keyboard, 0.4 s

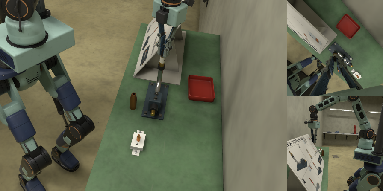R 121 635 929, 0 100 1, 77 0 -64, 11. Base. Camera 828, 5 68 73, 100 -8 0

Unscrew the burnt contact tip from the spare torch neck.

> q46 x11
